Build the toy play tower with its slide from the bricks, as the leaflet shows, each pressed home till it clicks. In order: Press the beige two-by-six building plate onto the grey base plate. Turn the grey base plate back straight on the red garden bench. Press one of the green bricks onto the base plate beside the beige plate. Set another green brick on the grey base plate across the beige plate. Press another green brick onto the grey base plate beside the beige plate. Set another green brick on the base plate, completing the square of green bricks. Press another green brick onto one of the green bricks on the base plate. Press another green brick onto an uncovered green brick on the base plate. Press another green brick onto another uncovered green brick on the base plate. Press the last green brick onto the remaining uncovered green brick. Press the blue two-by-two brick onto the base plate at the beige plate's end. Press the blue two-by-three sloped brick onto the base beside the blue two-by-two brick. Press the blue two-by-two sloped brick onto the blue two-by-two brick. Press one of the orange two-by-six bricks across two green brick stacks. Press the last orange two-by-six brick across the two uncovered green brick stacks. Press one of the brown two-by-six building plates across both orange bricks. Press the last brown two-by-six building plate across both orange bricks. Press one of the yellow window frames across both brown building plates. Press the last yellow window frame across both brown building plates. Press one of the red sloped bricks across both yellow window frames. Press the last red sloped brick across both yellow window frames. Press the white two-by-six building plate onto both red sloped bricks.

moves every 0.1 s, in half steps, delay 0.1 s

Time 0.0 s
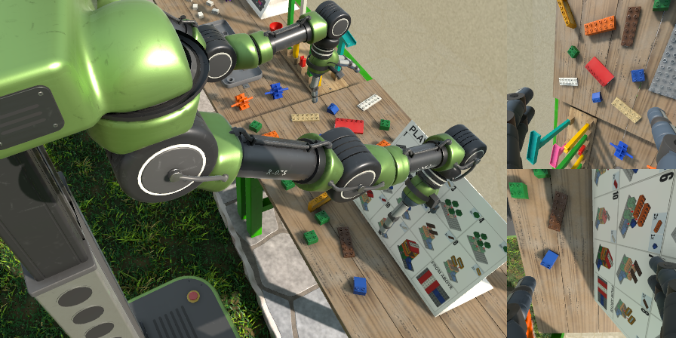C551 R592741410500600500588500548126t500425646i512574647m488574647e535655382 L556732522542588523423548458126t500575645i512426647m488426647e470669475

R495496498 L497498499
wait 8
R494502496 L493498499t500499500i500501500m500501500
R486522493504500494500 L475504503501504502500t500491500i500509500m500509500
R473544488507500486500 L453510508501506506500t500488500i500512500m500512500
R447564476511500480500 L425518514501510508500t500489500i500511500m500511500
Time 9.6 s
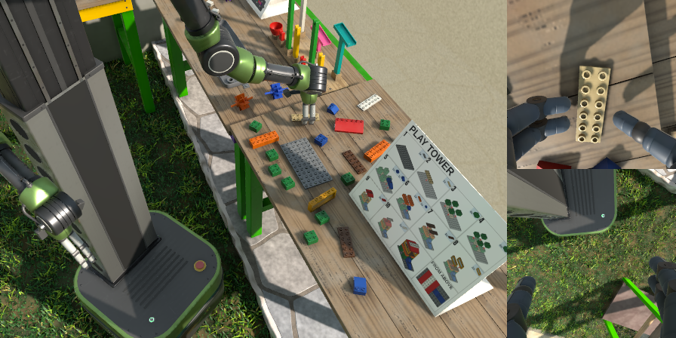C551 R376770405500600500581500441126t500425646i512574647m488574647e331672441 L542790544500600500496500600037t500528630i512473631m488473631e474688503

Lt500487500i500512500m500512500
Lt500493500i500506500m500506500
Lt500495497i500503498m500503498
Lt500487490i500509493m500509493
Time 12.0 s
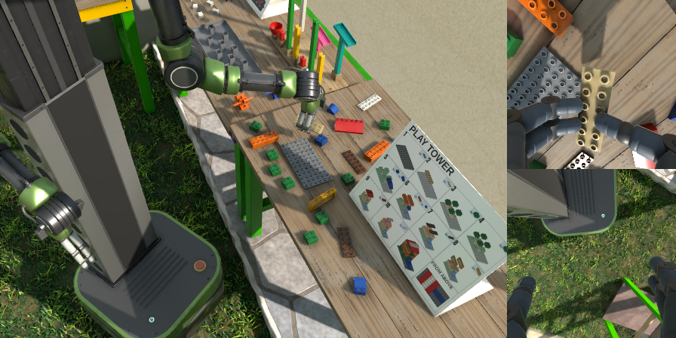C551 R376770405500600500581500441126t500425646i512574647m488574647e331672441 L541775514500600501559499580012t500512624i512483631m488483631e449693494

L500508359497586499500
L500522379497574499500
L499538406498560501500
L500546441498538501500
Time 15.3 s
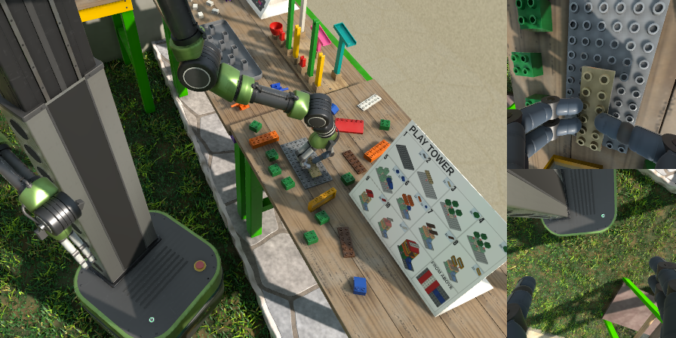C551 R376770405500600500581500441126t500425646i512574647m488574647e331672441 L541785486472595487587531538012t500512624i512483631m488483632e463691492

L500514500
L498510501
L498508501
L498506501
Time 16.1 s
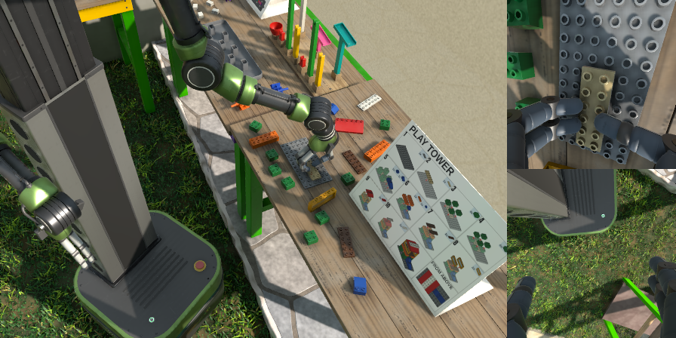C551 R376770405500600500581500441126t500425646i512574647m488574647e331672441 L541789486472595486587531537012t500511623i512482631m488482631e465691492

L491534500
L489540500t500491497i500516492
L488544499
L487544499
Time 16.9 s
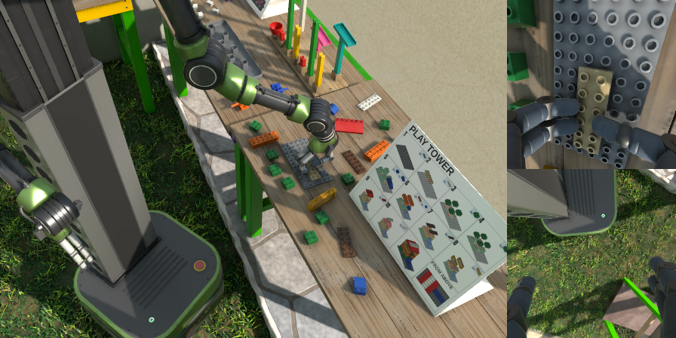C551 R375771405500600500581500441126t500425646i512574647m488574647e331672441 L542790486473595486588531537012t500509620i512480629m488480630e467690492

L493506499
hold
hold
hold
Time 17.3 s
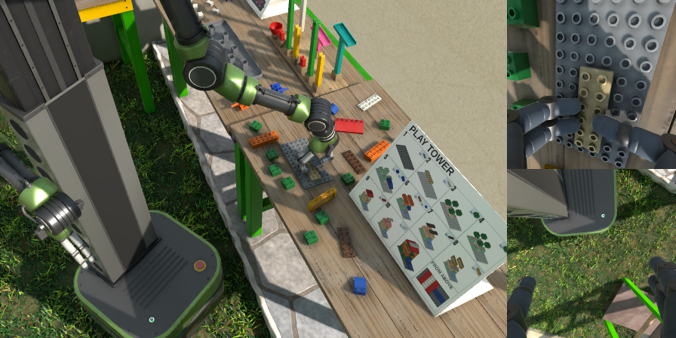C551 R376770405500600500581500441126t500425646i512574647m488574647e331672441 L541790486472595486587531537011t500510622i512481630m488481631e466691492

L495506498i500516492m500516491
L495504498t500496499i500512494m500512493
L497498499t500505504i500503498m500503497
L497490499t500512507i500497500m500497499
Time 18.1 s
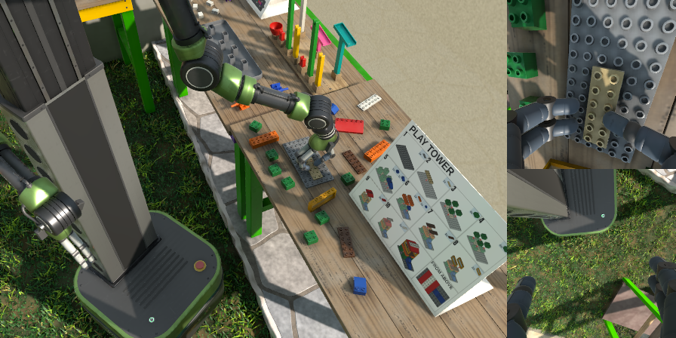C551 R376770405500600500581500441126t500425646i512574647m488574647e331672441 L541785486472595486587531537028t500524630i512479631m488478630e463691492

L497470499
hold
L497496499t500499500
L500498500t500497499
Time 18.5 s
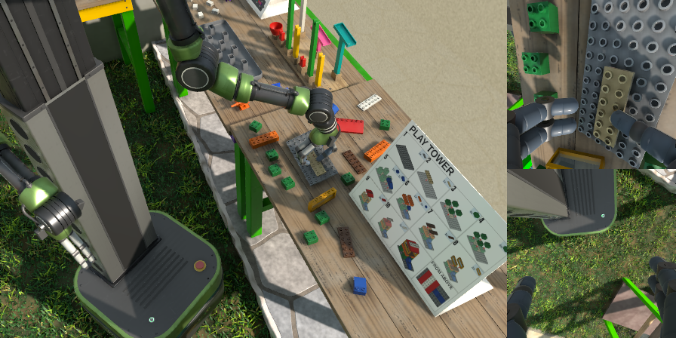C551 R376770405500600500581500441126t500425646i512574647m488574647e331672441 L541781486472595486587531537034t500529631i512478631m488478630e461692492

Lt500496499
Lt500496499
Lt500496499
Lt500497499
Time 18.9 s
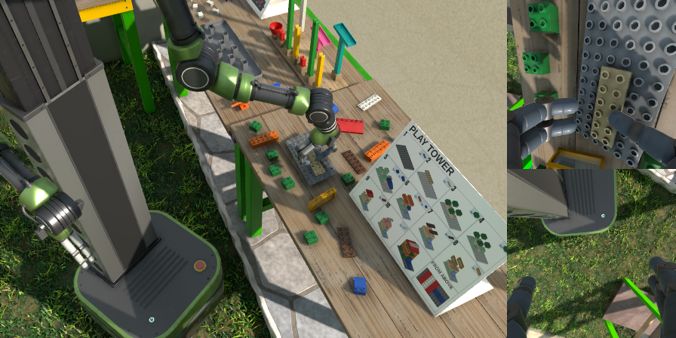C551 R376770405500600500581500441126t500425646i512574647m488574647e331672441 L541781486472595486587531537030t500525631i512478631m488478630e461692492

Lt500499499i500498500m500498500
L499488498504492498500t500509499i500489500m500490500
L498472496507482497500t500521511i500481512m500482512
L499464494514464496500t500522515i500485514m500485514
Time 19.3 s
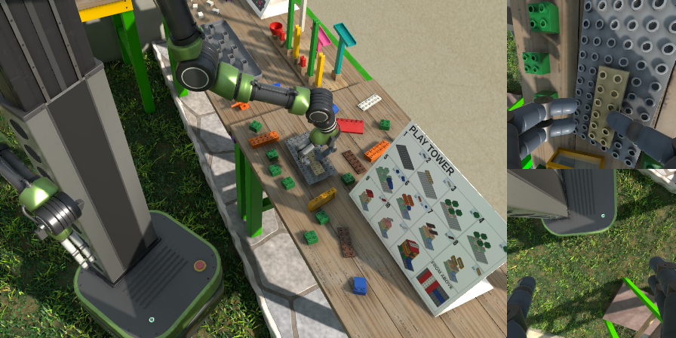C551 R376770405500600500581500441126t500425646i512574647m488574647e331672441 L541780486473595486586531540039t500529630i512473631m488473631e460692492

L500464489520448495500t500517513i500491510m500491510
L501472482524432494500t500513508i500495505m500495505
L502478475525422493500t500508504i500497502
L503486468524416489500t500504502
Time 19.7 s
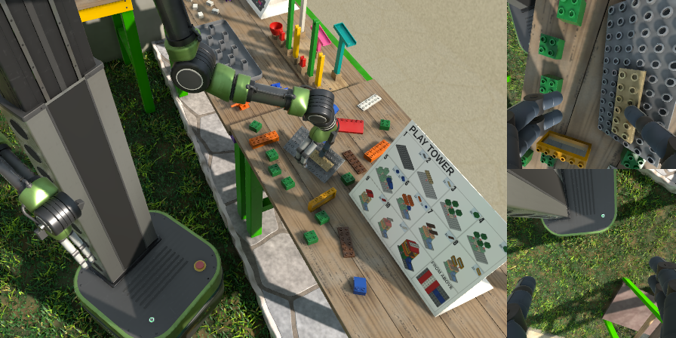C551 R376770405500600500581500441126t500425646i512574647m488574647e331672441 L541774484480597490568521570076t500551646i512458645m488458645e459692490

L504496465523414487500t500499500
L505506467520414486500t500496499
L504514470518414485500t500495499
L503524477514424487500t500495498
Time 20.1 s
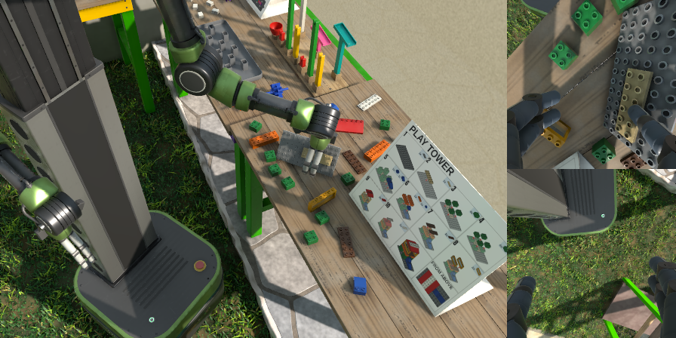C551 R376770405500600500581500441126t500425646i512574647m488574647e331672441 L542773478492600496523506597076t500550647i512457645m488457645e465691486

L501532487509434487500t500495498
L499540494505456491500t500496498
L499546498
L497546499
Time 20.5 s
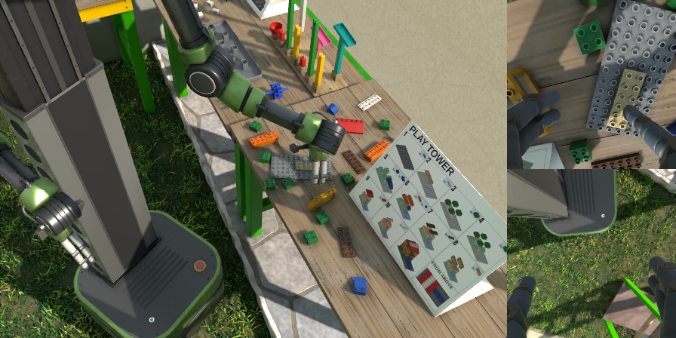C551 R376770405500600500581500441126t500425646i512574647m488574647e331672441 L543780476500600500487500599071t500544645i512457645m488457645e471688483

L496542500
L496532500
L494534501
L492540501
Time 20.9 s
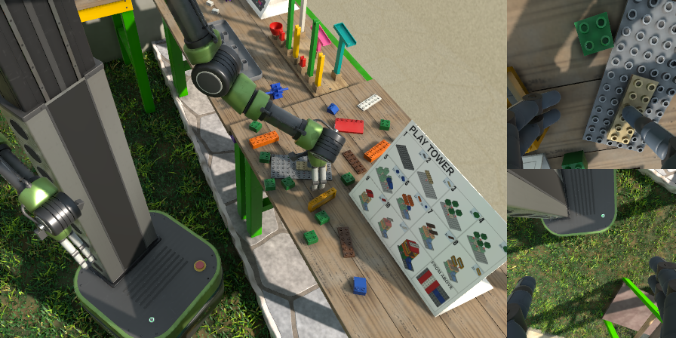C551 R375770405500600500581500441126t500425646i512574647m488574647e331672441 L543784475501600502485498599070t500544643i512457645m488457645e475687482

L492546501494500501500t500500502
L491546504
L491544504
L494526505t500498504
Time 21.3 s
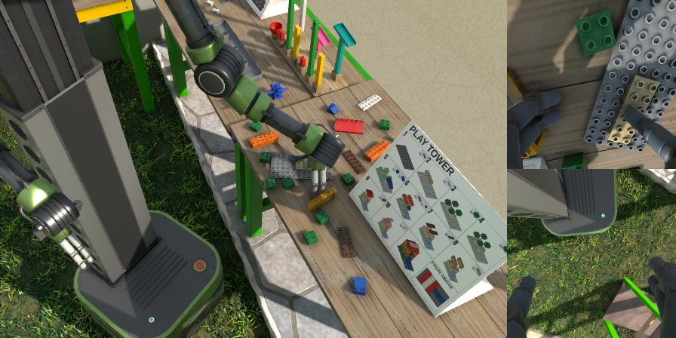C551 R375771405500600500581500441126t500425646i512574647m488574647e331672440 L543785475501600506485494599072t500545642i512457645m488457645e478686480

L497502503
L500480504t500497504
L500460504
L499456503
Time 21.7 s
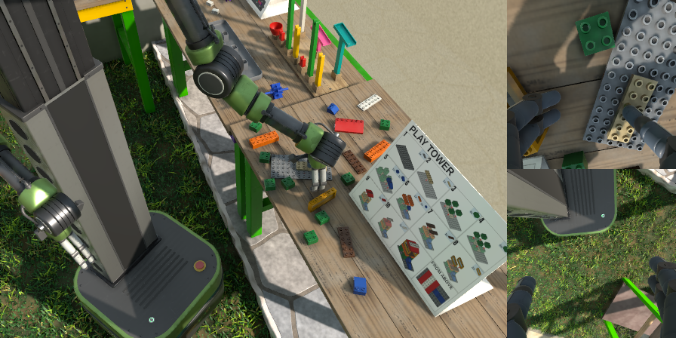C551 R376771405500600500581500441126t500425646i512574647m488574647e331673441 L543784475500600503485497599070t500544646i512457645m488457645e473688483

L496470500t500500499
Lt500501498
hold
hold
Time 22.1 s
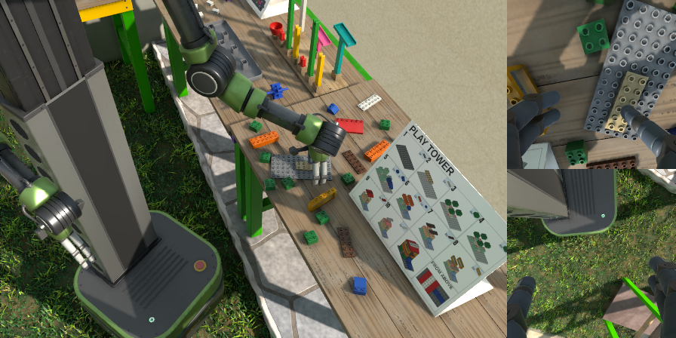C551 R376770405500600500581500441126t500425646i512574647m488574647e331672441 L543779476500600500485500599069t500543645i512457645m488457645e470689484

hold
hold
hold
L500500500
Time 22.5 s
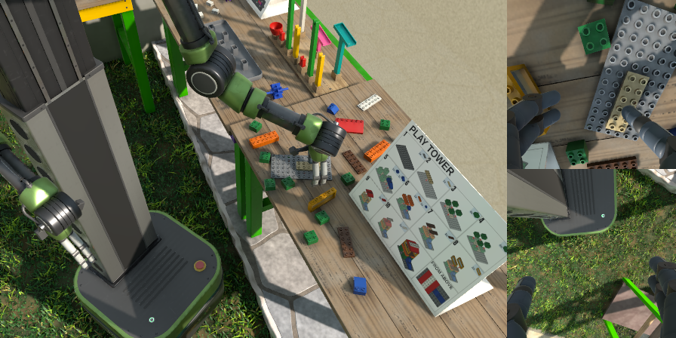C551 R376770405500600500581500441126t500425646i512574647m488574647e331672441 L543779475500600500485500599070t500544644i512457645m488457645e470689484

hold
hold
hold
L498500516500506500500t500506501i500494501m500494501
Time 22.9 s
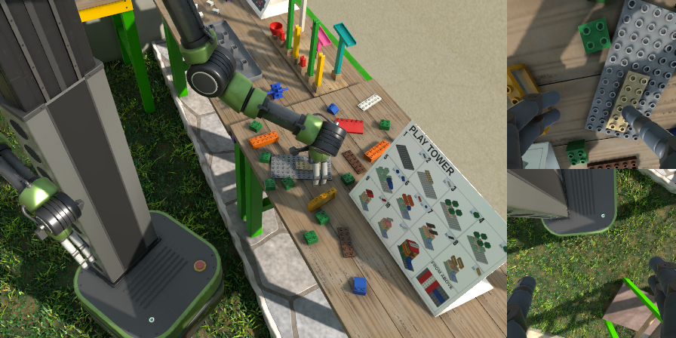C551 R376770405500600500581500441126t500425646i512574647m488574647e331672441 L543779475500600500485500599070t500544644i512457645m488457645e471689484

L498500534500514500500t500515501i500486501m500486501
L496500550500520500500t500520501i500480501m500480501
L497502556500524500500
L496508554500522500500
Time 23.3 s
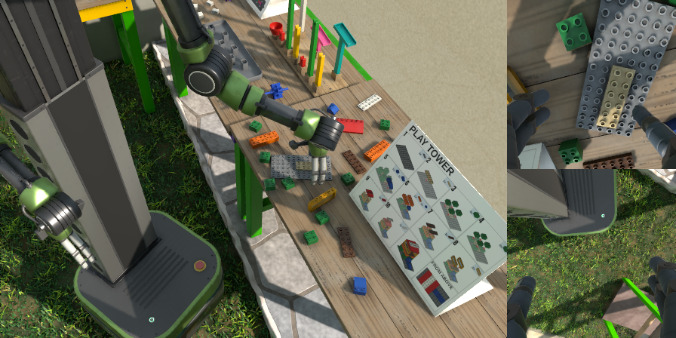C551 R376770405500600500581500441126t500425646i512574647m488574647e331672441 L543779481500600500494500600102t500560646i512441647m488441647e468690486

L499514542500518500500
L498522525
L499526512
L499530503
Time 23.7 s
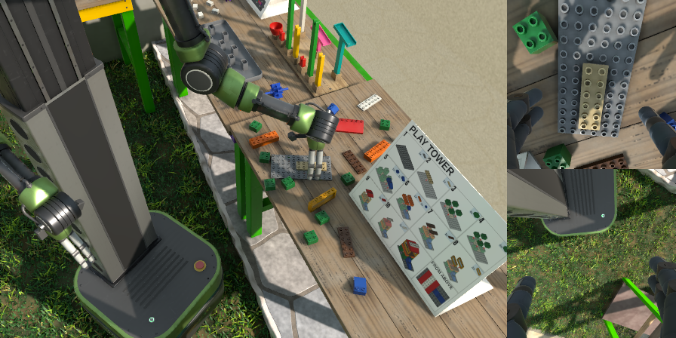C551 R376770405500600500581500441126t500425646i512574647m488574647e331672441 L543783489500600500504500600112t500565646i512436647m488436647e466690488

L500532500
L499528498
L499518498
hold
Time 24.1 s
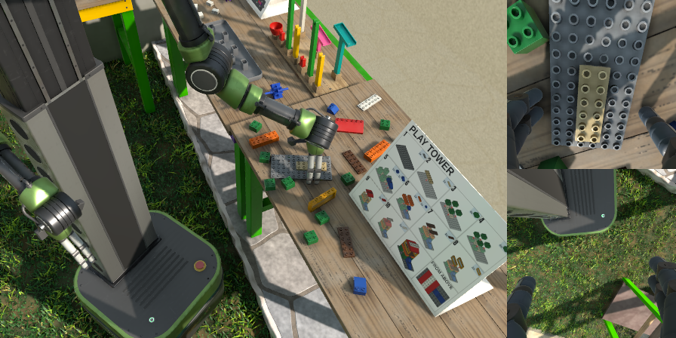C551 R376770405500600500581500441126t500425646i512574647m488574647e331672441 L543788489500600500504500600112t500565646i512436647m488436647e469689487

L498502501
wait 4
L496502500
hold
Lm500501500
Lt500501500
hold
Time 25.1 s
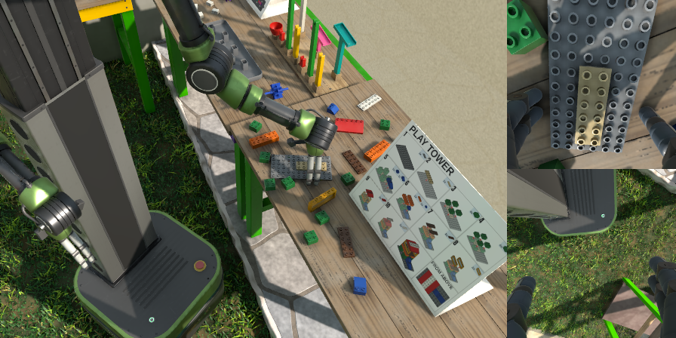C551 R376770405500600500581500441126t500425646i512574647m488574647e331672441 L543788488500600500504500600113t500566646i512436646m488436646e469689487

Li500501500
Lt500496500i500505500m500505500
Lt500488500i500512500m500512500
L498500501i500513500m500513500
Li500506500m500506500
Li500504501m500504501
Lt500493501i500506501m500507501
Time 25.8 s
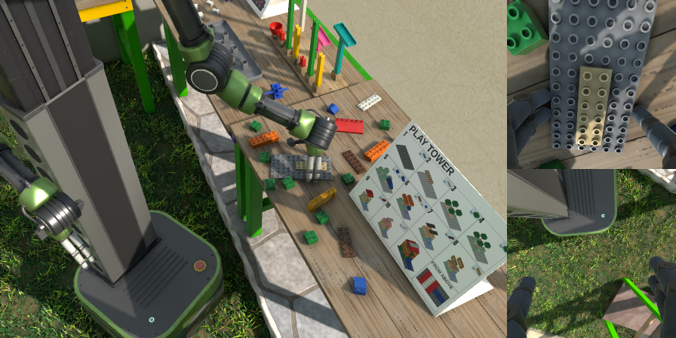C551 R376770405500600500581500441126t500425646i512574647m488574647e331672441 L543788489500600499504501600091t500555646i512446647m488446647e469690487

Lt500491501i500509501m500509501
hold
Lt500491500i500509500m500509500
hold
Lt500494500i500506500m500506500
Lt500495501i500505501
L500502500502502499500
L504502500502506499500
L512502501502514499500
L516502502502524499500
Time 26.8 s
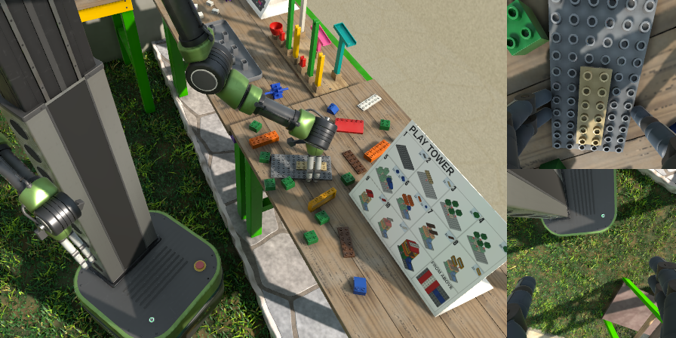C551 R376770405500600500581500441126t500425646i512574647m488574647e331672441 L543788489500600500506500600091t500555646i512447646m488447646e469689487

L518502501502534499500
L513502501500544500500
L510502502500552500500
L503502503502556499500
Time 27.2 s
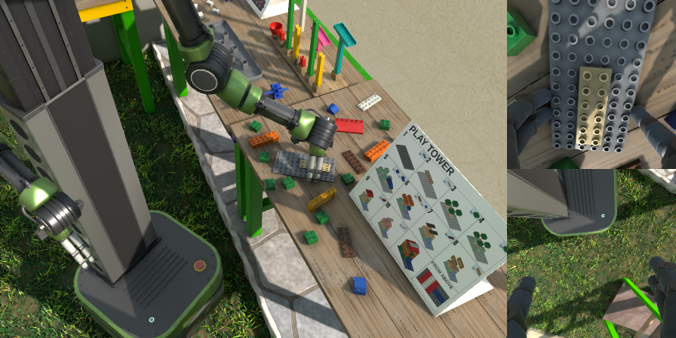C551 R376770405500600500581500441126t500425646i512574647m488574647e331672441 L546788488500600500527501596091t500555646i512446647m488447646e467690488

L498502501501556497500
L494502501501556497500
L489502500502556499500
L489502500502552499500
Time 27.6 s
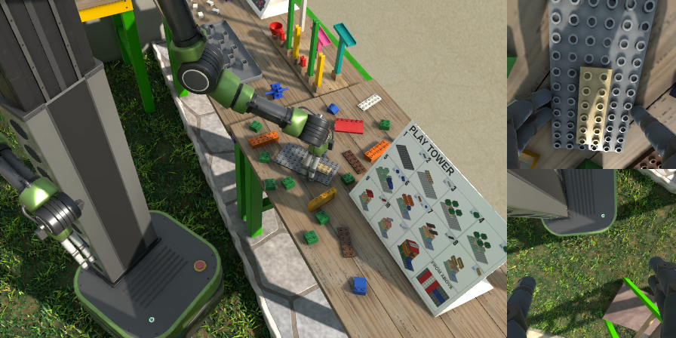C551 R376770405500600500581500441126t500425646i512574647m488574647e331672441 L546788489500600500558500581091t500555646i512447647m488447646e461692490

L489502500502544499500
L489502500499534498500
L489502500499526498500
L494502501499516498500
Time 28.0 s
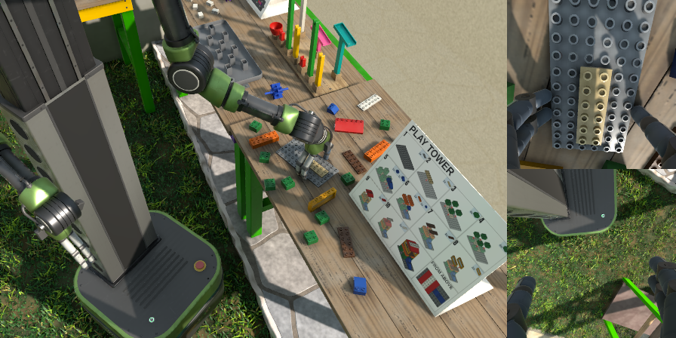C551 R376770405500600500581500441126t500425646i512574647m488574647e331672441 L544788488500600500577500564091t500555646i512447647m488447646e455693491

L496502502502508499500
hold
hold
Lt500495500i500504500m500503500
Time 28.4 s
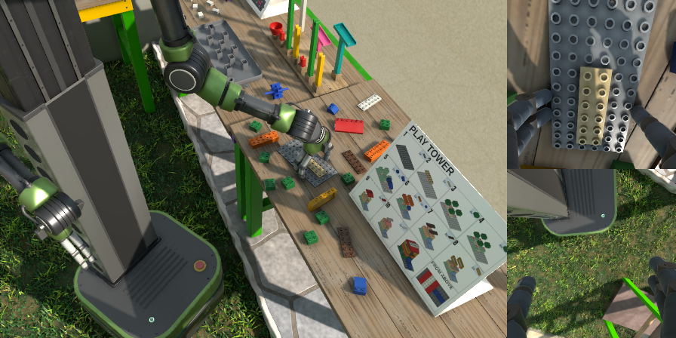C551 R376770405500600500581500441126t500425646i512574647m488574647e331672441 L544788489500600500580500560092t500555645i512446646m488447646e455693491

Lt500498500i500501500m500501500
Lt500501500i500499500m500499500
Lt500502500i500498500m500498500
Lt500504500i500496500m500497500
Lt500504500i500495500m500496500
Lt500506500i500491500m500492500
Li500491500m500494500
Li500492500
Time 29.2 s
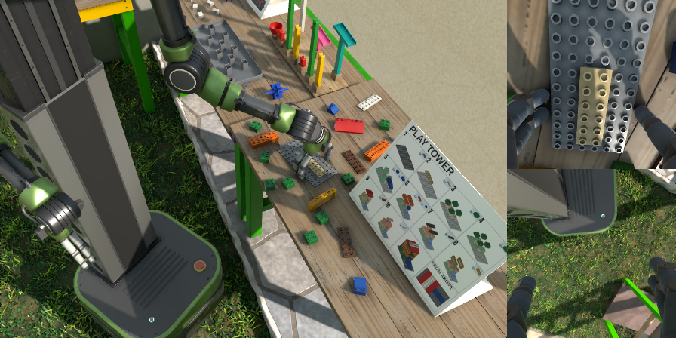C551 R376770405500600500581500441126t500425646i512574647m488574647e331672441 L544788489500600500580500560104t500561646i512441647m488440646e455693491

Li500495500
hold
L500498500i500499500
L500490500i500503500
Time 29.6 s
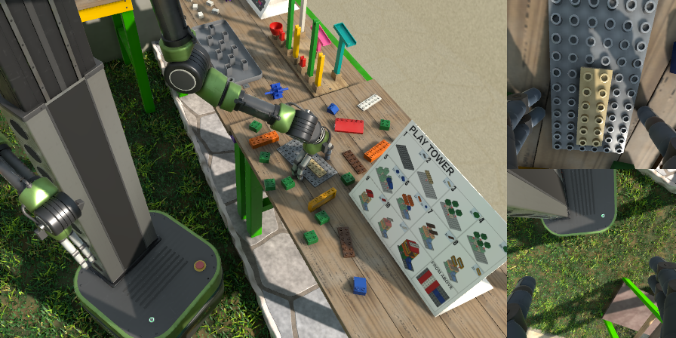C551 R376770405500600500581500441126t500425646i512574647m488574647e331672441 L544788489500600500580500560110t500563646i512434647m488438646e454693491

L500474500m500499501
L497456499i500503500
L497444499
L497442499m500501500
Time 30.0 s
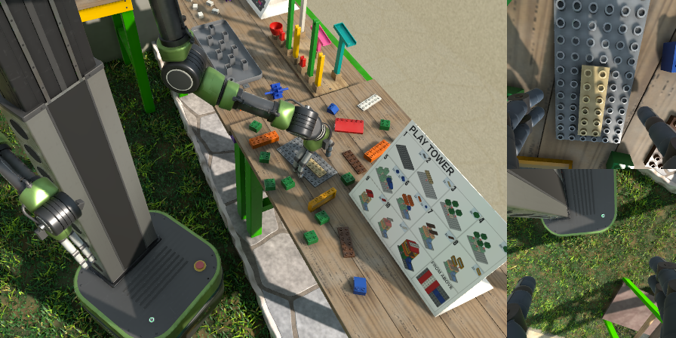C551 R376770405500600500581500441126t500425646i512574647m488574647e331672441 L544782489500600500580500560109t500563646i512438647m488437647e451693492

L500458500
L500478500
hold
hold
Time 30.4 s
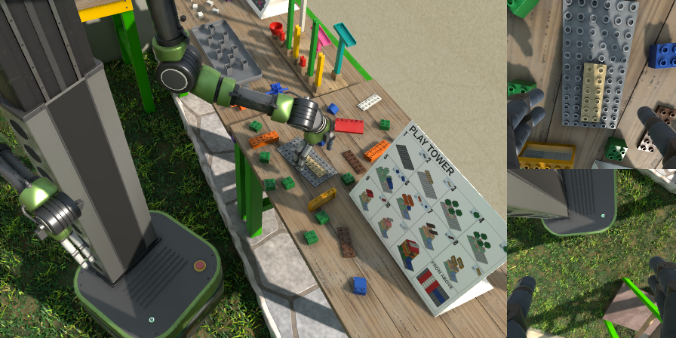C551 R376770405500600500581500441126t500425646i512574647m488574647e331672441 L544776489500600500580500560108t500563646i512438647m488438647e449693492

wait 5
Lt500501500m500499500
Lt500504500i500497500m500496500
Lt500508500i500492500m500492500
Lt500510500i500490500m500490500
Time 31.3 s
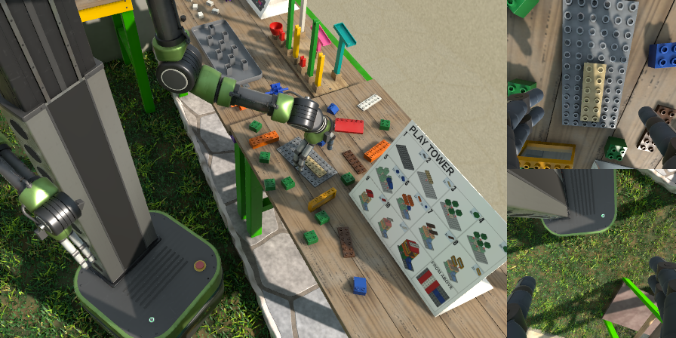C551 R376770405500600500581500441126t500425646i512574647m488574647e331672441 L544776489500600500580500560116t500567646i512434647m488434647e449693492

L500498500t500508500i500492500m500492500
hold
hold
L500500500
hold
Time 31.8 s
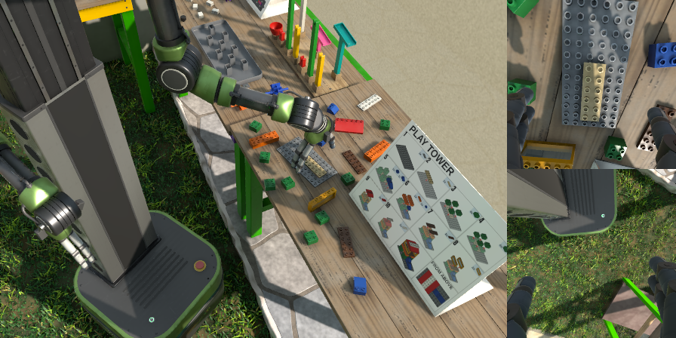C551 R376770405500600500581500441126t500425646i512574647m488574647e331672441 L544776489500600500580500560126t500575646i512426647m488426647e449693492

L509492496500502500500t500492500i500509500m500509500
L523480487500506500500t500488500i500512500m500512500
L550474475500510500500t500489500i500511500m500511500
L579480462500514500500t500490499i500511499m500510499
L596488455500516500500t500489500i500511500m500510500
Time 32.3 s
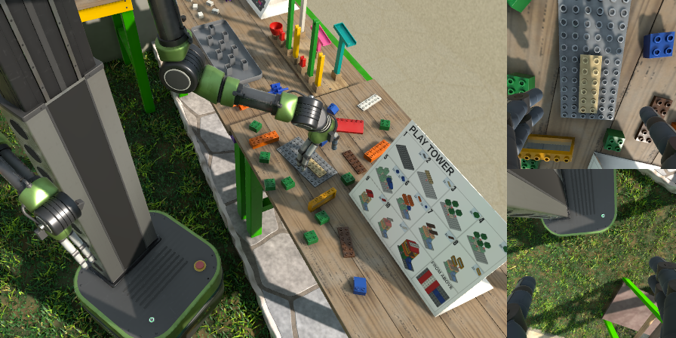C551 R376770405500600500581500441126t500425646i512574647m488574647e331672441 L548774487500600500582500557110t500564646i512438647m488437647e453693491

L599496453500516500500t500489500i500511500m500510500
L585498459500514500500t500488500i500512500m500511500
L565500469499512498500t500489500i500512500m500511500
L539500480t500489500i500512500m500511500
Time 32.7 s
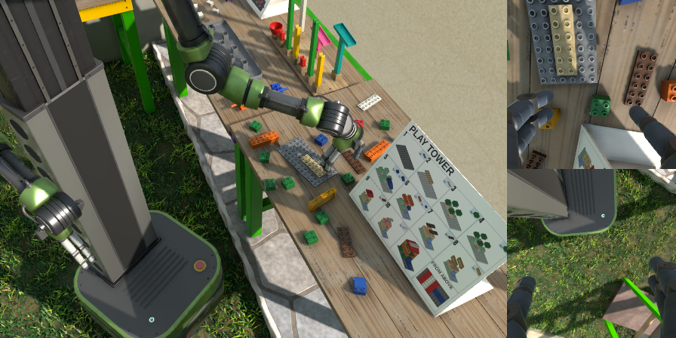C551 R376770405500600500581500441126t500425646i512574647m488574647e331672441 L567773478500600501588500548081t500549646i512453647m488451647e473688486

Lt500489500i500512500m500511500
Lt500488500i500511500m500511500
Lt500495500i500505500m500506500
Lt500495500i500504500m500505500
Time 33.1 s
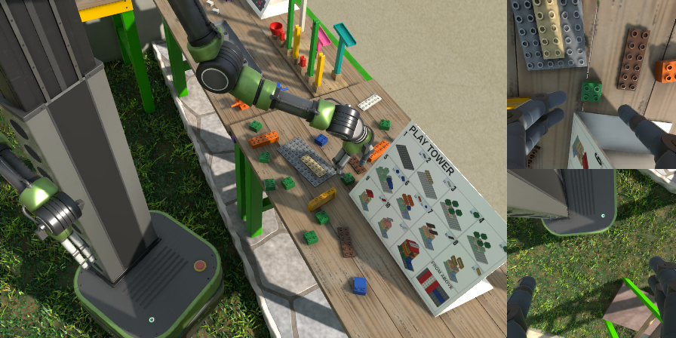C551 R376770405500600500581500441126t500425646i512574647m488574647e331672441 L570773476500600500589500546054t500536646i512466647m488464647e476687486

Lt500497499m500502499
L500514500t500497500m500504500
L500544500500502500500t500493499i500506499m500506499
L498562501t500499500i500501500m500502500
